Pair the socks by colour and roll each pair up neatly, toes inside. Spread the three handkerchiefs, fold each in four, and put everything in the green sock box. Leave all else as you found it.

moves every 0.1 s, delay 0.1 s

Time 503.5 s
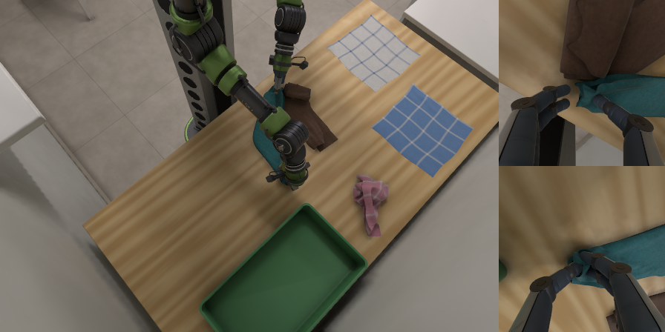C571 R534738324495599511459488591000t500497645i512505647m488509645e470651388 L529735411498600492480492402033t500526646i512475647m488475646e529645511

L498503498
L497504498
L497505497
L497505498501500500500
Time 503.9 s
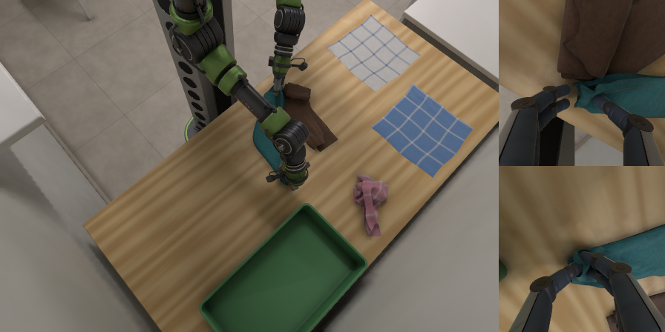C571 R534738324495599511459488591000t500497645i512505647m488509645e470651388 L528736410498600492480492402033t500526646i512475647m488475646e529646510

L497504497
L497504497
L498504497
hold
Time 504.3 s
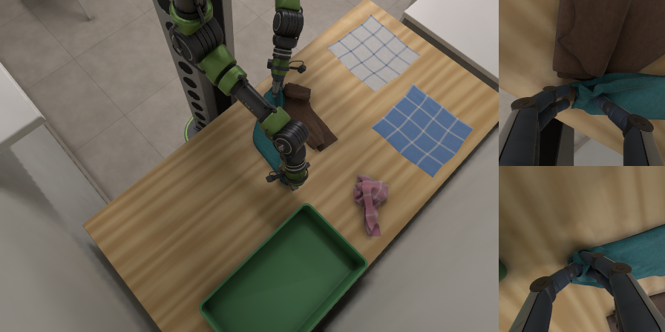C571 R534738324495599511459488591000t500497645i512505647m488509645e470651388 L528738409499600493479493402033t500526646i512475647m488475646e530646508

hold
L499500500
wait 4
L500502500
L500503500
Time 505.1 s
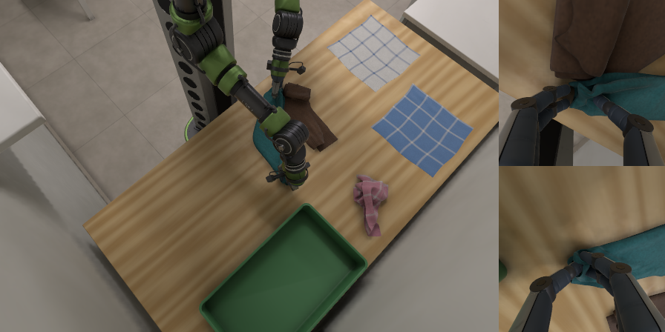C571 R534738324495599511459488591000t500497645i512505647m488509645e470651388 L527738408498600493480493402033t500526646i512475647m488475646e530647507

L500503500
L499503501
Lt500501500
hold
hold
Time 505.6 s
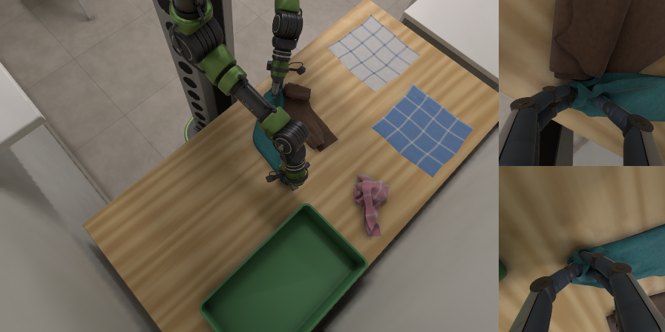C571 R534738324495599511459488591000t500497645i512505647m488509645e470651388 L527739408499600493480493402033t500526645i512475646m488475646e530647507

Lm500499501
Lt500495500i500504501m500504501
hold
Lt500495500i500505500m500505500
L500502500t500495500i500505500m500505500
Lt500495500i500505500m500505500
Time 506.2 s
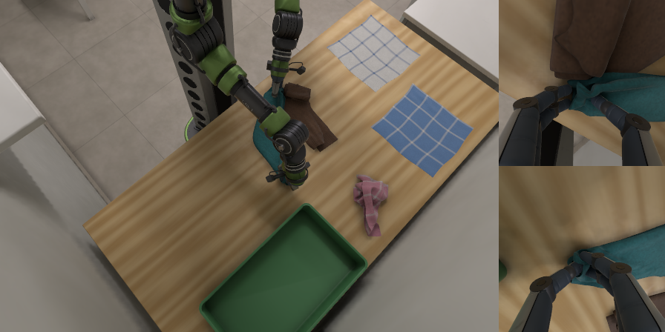C571 R534738324495599511459488591000t500497645i512505647m488509645e470651388 L527739409499600493480493402026t500521646i512478647m488479647e530647507

Lt500495500i500505500m500505500
Lt500495500i500505500m500505500
Lt500495500i500505500m500505500
L499502502t500494500i500505500m500505500
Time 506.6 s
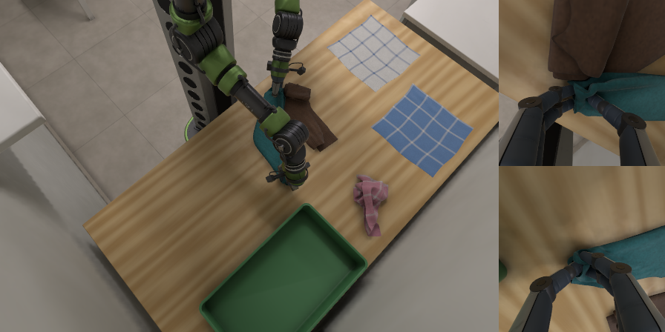C571 R534738324495599511459488591000t500497645i512505647m488509645e470651388 L528739408499600492480492402015t500516646i512484647m488484647e530647507

Lt500494500i500505500m500505500
Lt500494500i500505500m500505500
Lt500499500i500505500m500505500
Lt500500499i500506500m500506500
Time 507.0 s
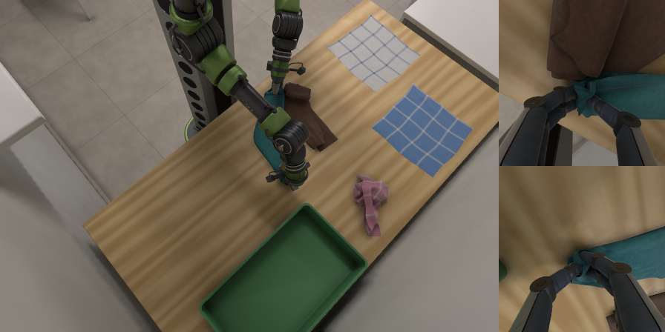C571 R534738324495599511459488591000t500497645i512505647m488509645e470651388 L527739408499600492480492402006t500512646i512488647m488489647e530647507

Li500506500m500506500
L500503502i500506499m500506499
L500503502i500507499m500506499
Li500502499m500502499
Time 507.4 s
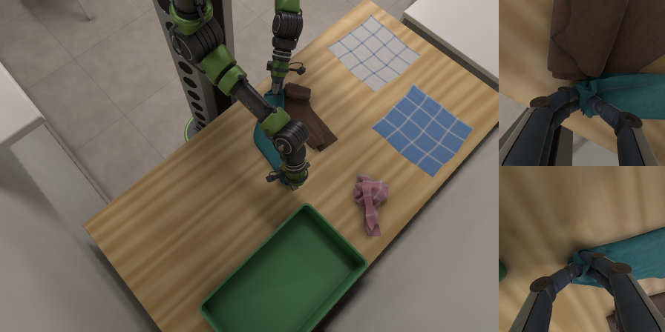C571 R534738324495599511459488591000t500497645i512505647m488509645e470651388 L527739408499600492480492402002t500514646i512494647m488495647e530647507

Lt500490496i500508496m500508496
Lt500481491i500515492m500515492
L499503502t500475486i500519489m500519489
L499503502t500476487i500518490
Lm500518490
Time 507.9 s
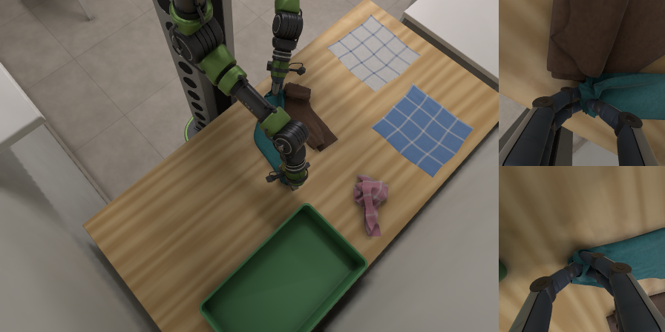C571 R534738324495599511459488591000t500497645i512505647m488509645e470651388 L527739408498600492480492402000t500511644i512498645m488498646e530647507

hold
L500503502
hold
hold
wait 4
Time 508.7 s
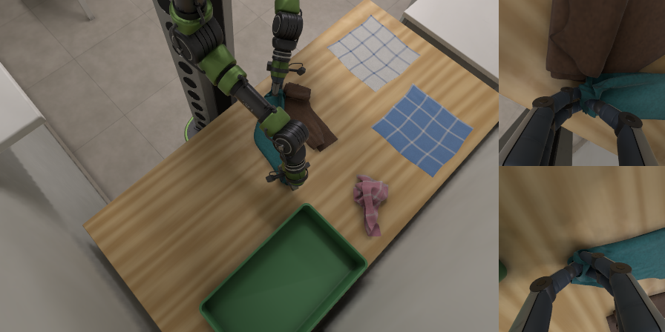C571 R534738324495599511459488591000t500497645i512505647m488509645e470651388 L527739408498600492480492402000t500511644i512498645m488498646e530647507

L499502502502500499500
L499500502
L498497501504500499500
L498494501504500500500
L497491499505500500500
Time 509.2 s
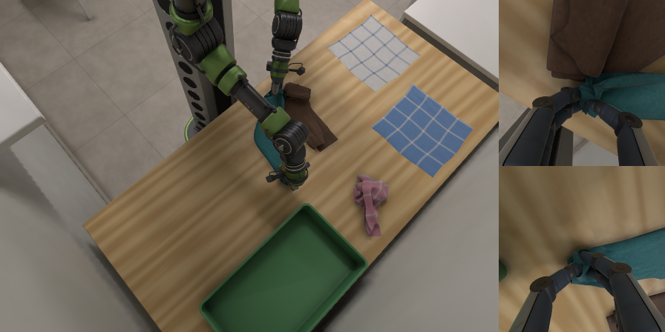C571 R534738324495599511459488591000t500497645i512505647m488509645e470651388 L527739408499600495480495402000t500511644i512498645m488498646e530647506

L497489499505500499500
L497488498505500499500
L498488498505500499500
L498489498504500499500
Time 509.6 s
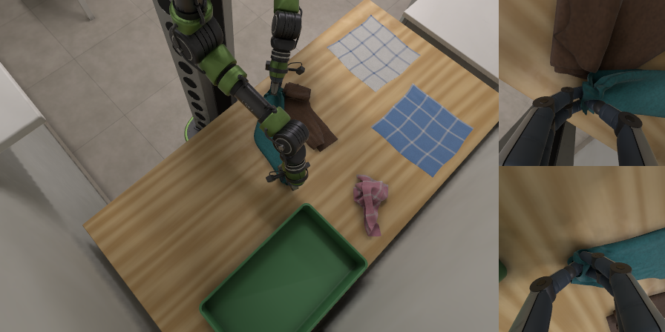C571 R534738324495599511459488591000t500497645i512505647m488509645e470651388 L526736408500600500480500402000t500511644i512498645m488497646e531647505

L498490499504500499500
L497492499504500499500
L498493499
hold
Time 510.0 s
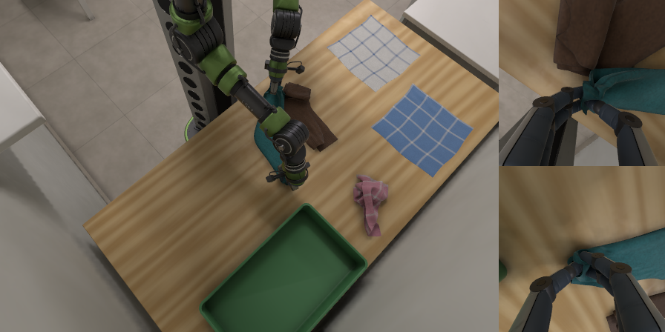C571 R534738324495599511459488591000t500497645i512505647m488509645e470651388 L526732407501600505480505402000t500511644i512498645m488497646e531648503

L499498500501500500500
hold
hold
hold
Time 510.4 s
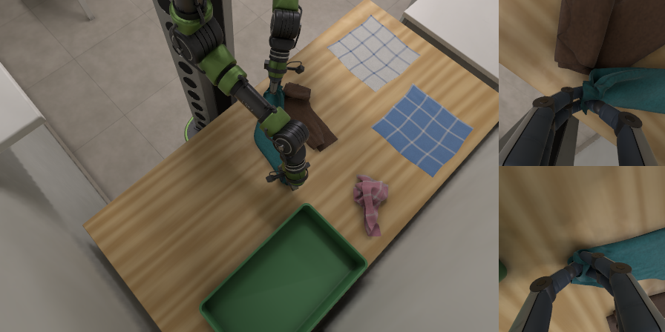C571 R534738324495599511459488591000t500497645i512505647m488509645e470651388 L526731407501600506480506402000t500511644i512498645m488497646e531648503

hold
L498500502499499501500
L497499504498499503500
L494500506496498506500
L492500507495497508500
L490500508494496509500
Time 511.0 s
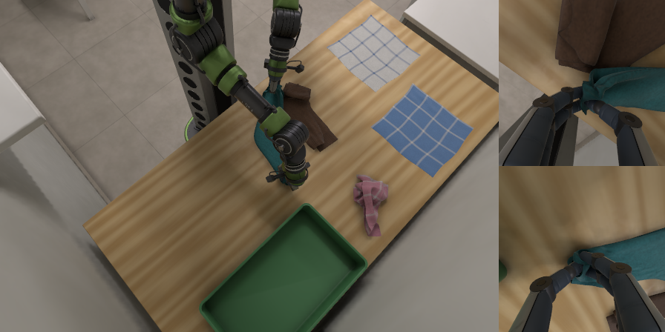C571 R534738324495599511459488591000t500497645i512505647m488509645e470651388 L524731408497600504481503402000t500511644i512498645m488497646e531647506

L489500507494496509500
L489501507496496508500
L489502505497496507500
L490502504498496506500
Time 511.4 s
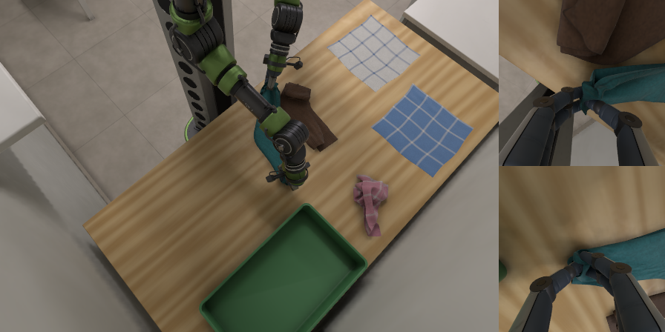C571 R534738324495599511459488591000t500497645i512505647m488509645e470651388 L521731410488599498485496401000t500511644i512498645m488497646e531646509

L492501503498497505500
L495501502499498503500
Li500516491
hold
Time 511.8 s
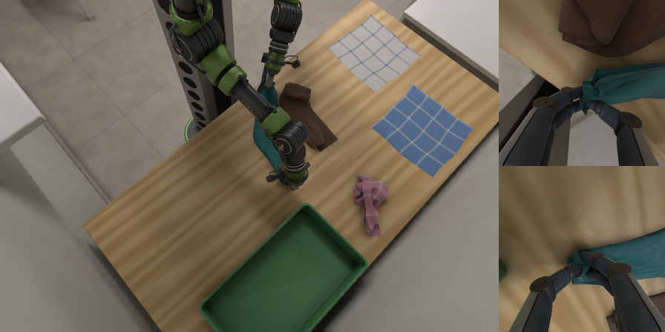C571 R534738324495599511459488591000t500497645i512505647m488509645e470651388 L518732411482598495489493401000t500511644i512498645m488497646e531645511

L499499500
hold
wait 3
L500498499501500501500
L500495498
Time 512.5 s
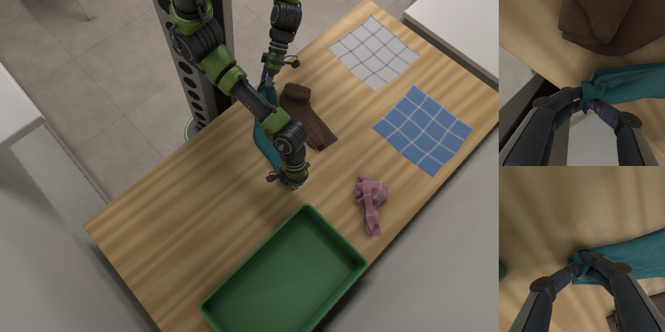C571 R534738324495599511459488591000t500497645i512505647m488509645e470651388 L518732411482598495489493401000t500511644i512498645m488497646e531645511

L501491495502500503500
L502489493503500504500
L502489491504501505500
L502488489505501505500
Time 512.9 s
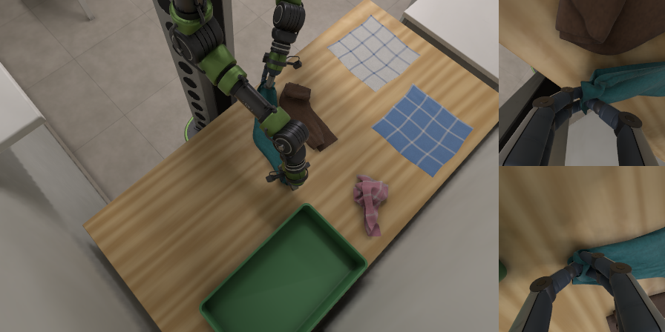C571 R534738324495599511459488591000t500497645i512505647m488509645e470651388 L518729409478598497490495401000t500511644i512498645m488497646e530646510

L501488487506502505500
L501489485507502506500
L501491483508502506500
L501493483508502506500
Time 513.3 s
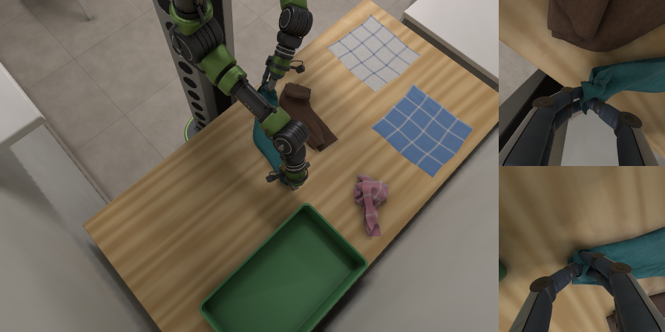C571 R534738324495599511459488591000t500497645i512505647m488509645e470651388 L519725404471596506487503401000t500510644i512498645m488497646e528648501

L500495482508502505500
L500498482508502504500
L501499482509502503500
L501500482509503503500
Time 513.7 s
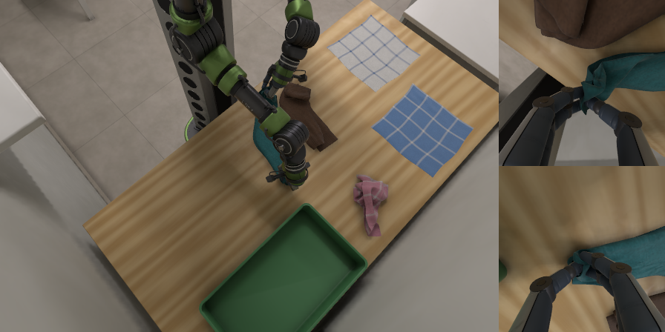C571 R534738324495599511459488591000t500497645i512505647m488509645e470651388 L519724398466593516485512402000t500510644i512498645m488497646e529650490

L501500482508503503500
L500501482508503503500
L500502482508502502500
L500503483508503501500
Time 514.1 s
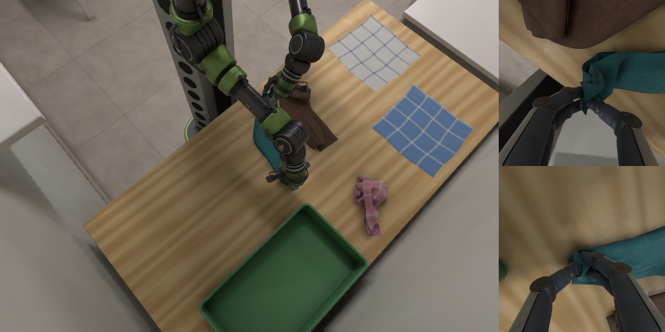C571 R534738324495599511459488591000t500497645i512505647m488509645e470651388 L519724392464589527481521404000t500510644i512498645m488497646e531651477

L500505483508503500500
L499507484509504500500
L499510485509503499500
L499511487508503499500
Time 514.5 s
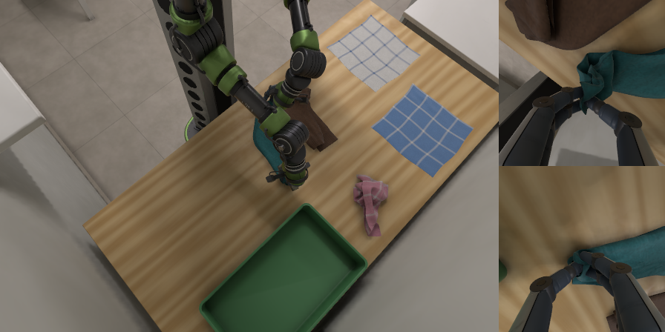C571 R534738324495599511459488591000t500497645i512505647m488509645e470651388 L519726386465586537477531408000t500510644i512498645m488497646e532650464

L500512489507503499500
L500512492506503499500
L500511494505503499500
L500508497504502500500
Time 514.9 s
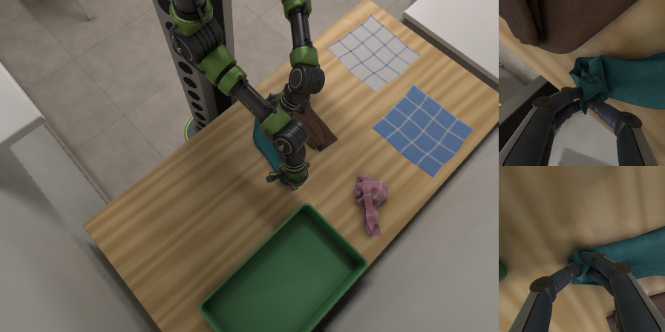C571 R534738324495599511459488591000t500497645i512505647m488509645e470651388 L519730383467583545475538411000t500510644i512498645m488497646e533648456

L500505498
hold
hold
hold
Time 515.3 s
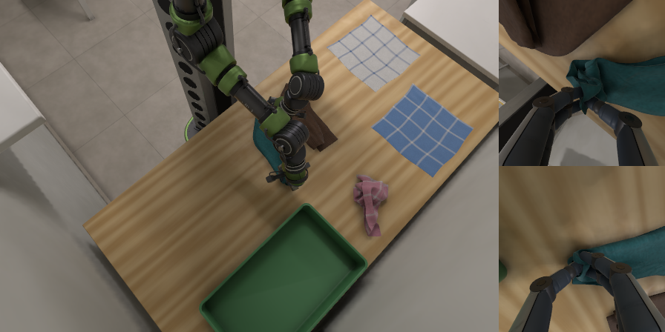C571 R534738324495599511459488591000t500497645i512505647m488509645e470651388 L519732382468582547473540412000t500510644i512498645m488497646e533647451

L499496502499500499500
L499492502498499499500
L499486503496499499500
L499482504495498499500
L499478504494498498500
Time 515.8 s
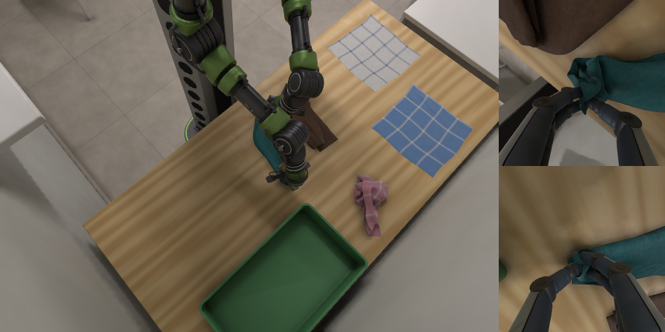C571 R534738324495599511459488591000t500497645i512505647m488509645e470651388 L519729383468584545474538411000t500510644i512498645m488497646e533648456

L499476504494497498500
L499475503493498498500
L500475502493498499500
L499475501493498499500
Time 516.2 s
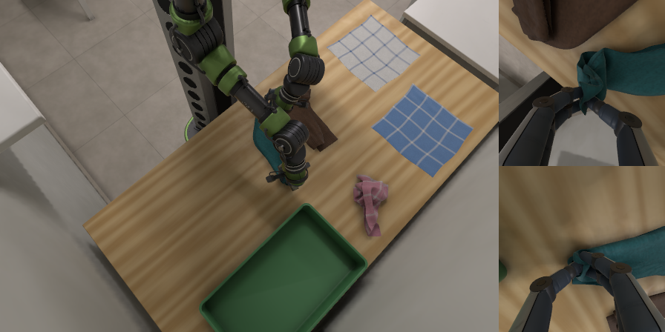C571 R534738324495599511459488591000t500497645i512505647m488509645e470651388 L519722384469587538478532408000t500510644i512498645m488497646e532650462

L499476500493498499500
L499477500493498499500
L499478500494499499500
L500482500495499499500
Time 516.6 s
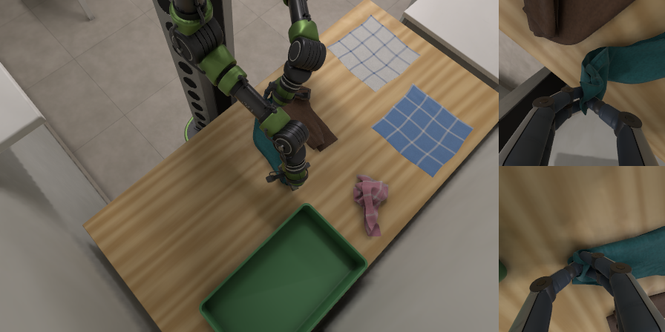C571 R534738324495599511459488591000t500497645i512505647m488509645e470651388 L519713383469591529480523405000t500510644i512498645m488497646e531651470

L500486500496499499500
L500491500
hold
hold
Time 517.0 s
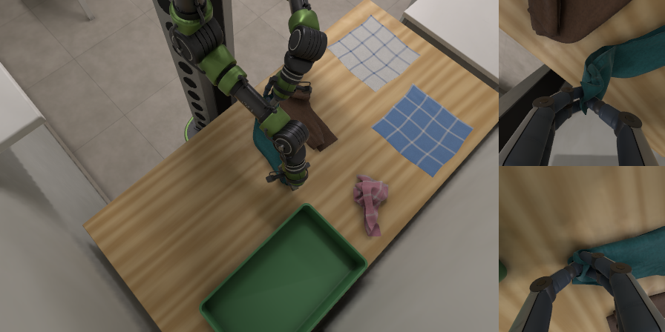C571 R534738324495599511459488591000t500497645i512505647m488509645e470651388 L519709383470592525481520404000t500510644i512498645m488497646e531651472

hold
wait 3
L499502505499500500500
L499504509497500499500
L499507515496499499500
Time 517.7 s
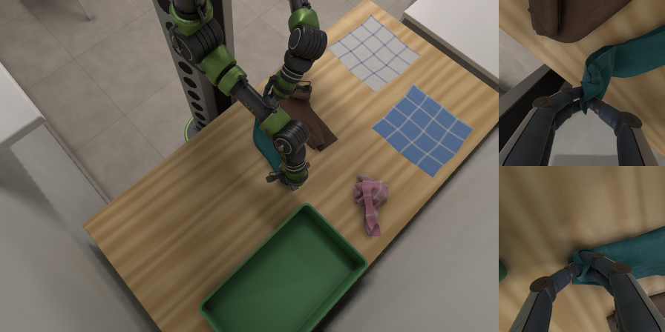C571 R534738324495599511459488591000t500497645i512505647m488509645e470651388 L519709383470592524481519404000t500510644i512498645m488497646e531651472

L499509519494499498500
L499511523493498498500
L498513525492498497500
L498514526492498497500
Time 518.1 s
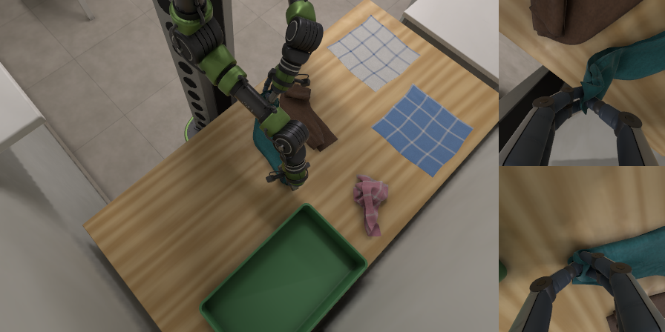C571 R534738324495599511459488591000t500497645i512505647m488509645e470651388 L519713390472595516484512402000t500510644i512498645m488497646e530651484

L498515525492499497500
L498516524493499497500
L498517524494499497500
L498518523494498497500
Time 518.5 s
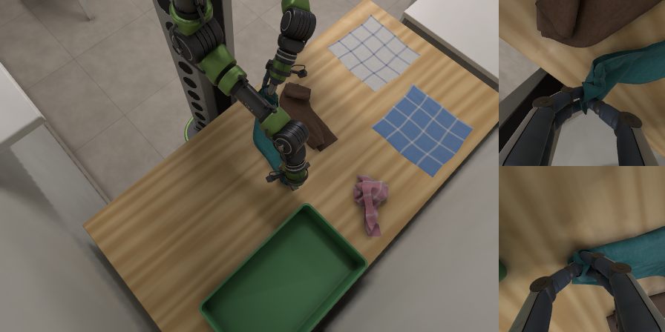C571 R534738324495599511459488591000t500497645i512505647m488509645e470651388 L518718398475597507485504401000t500510644i512498645m488497646e529649497

L498519523494498497500
L499520521494499497500
L499521520494499497500
L499521517495499497500
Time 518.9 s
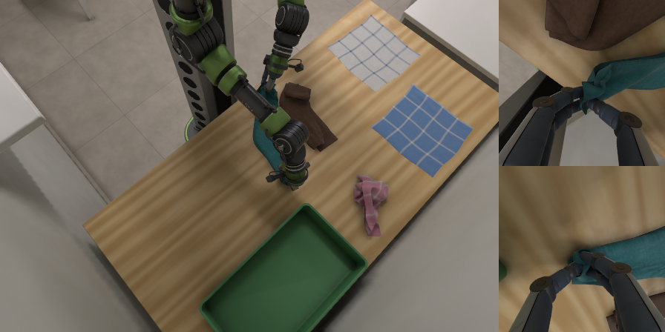C571 R534738324495599511459488591000t500497645i512505647m488509645e470651388 L518725405479598500487497401000t500510644i512498645m488497646e530647505

L499520516496499497500
L500517512
L500513509498500498500
L500508505
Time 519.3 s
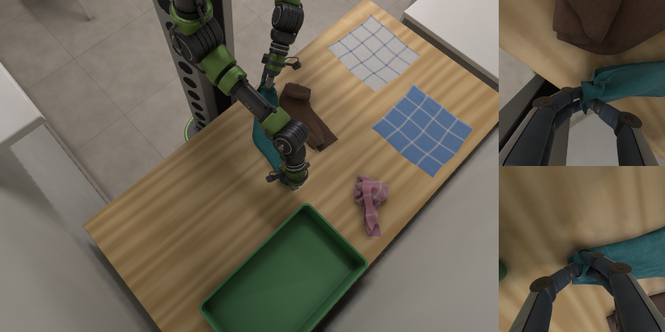C571 R534738324495599511459488591000t500497645i512505647m488509645e470651388 L518731409481598497488494401000t500510644i512498645m488497646e530646509

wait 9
Rt500521487i500480490m500484493
R499500500t500508494i500492495m500493497
R499499500t500492499i500507498m500504500
R500498500t500485501i500513499m500509501
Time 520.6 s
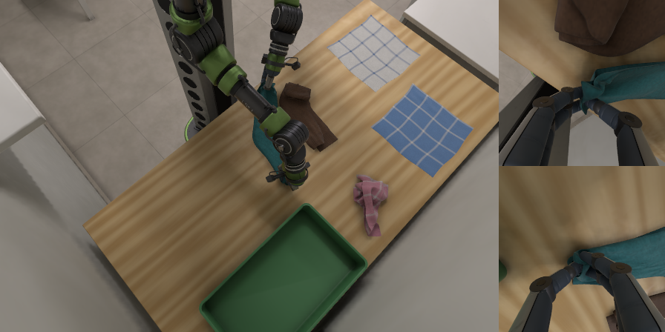C571 R534738324495599511459488591000t500496645i512505647m488509645e470651388 L518732410482598496488493401000t500510644i512498645m488497646e531646510

R500496500t500484502i500514500m500510502
R500493501t500490501i500509501m500509501
R499489501i500503501
R499487501t500500501m500501500
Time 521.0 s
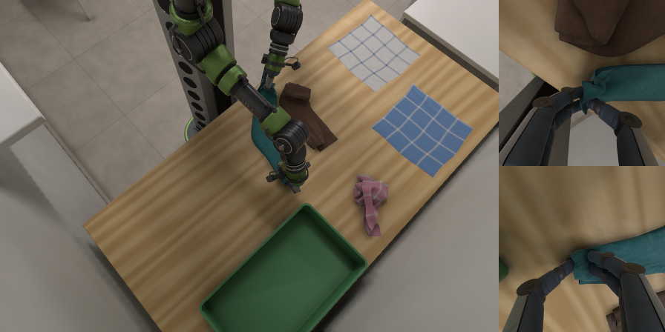C571 R534737324495599511459488591020t500481645i512518646m488518647e470651388 L518732410482598496488494401000t500510644i512498645m488497646e531646510

R499489501t500501500m500498500
hold
hold
hold
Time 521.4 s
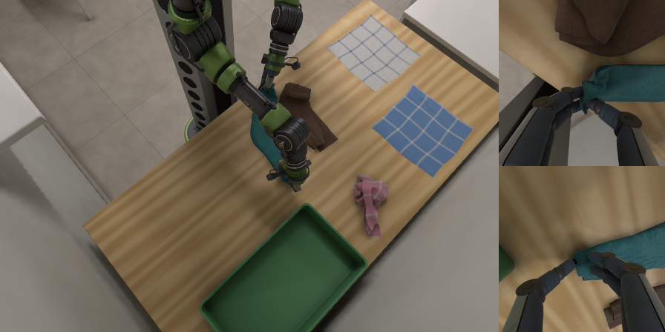C571 R534734324495599511459488591020t500481645i512518647m488519647e469651389 L518732410482598496488494401000t500510644i512498645m488497646e531646510

hold
hold
hold
R499500499
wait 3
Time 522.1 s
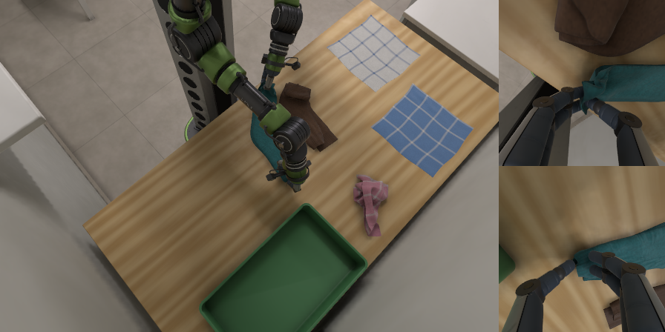C571 R534734323495599511459488591020t500481645i512518647m488518647e469651389 L518732410482598496488494401000t500510644i512498645m488497646e531646510

R497497504501503500500t500503500i500495500m500496500
R494494508502506500500t500504500i500494500m500495500
R489491514504511500500t500504500i500494500m500495500
R486488518505514499500t500504500i500494500m500495500
R483486520506518499500t500504500i500494500m500495500
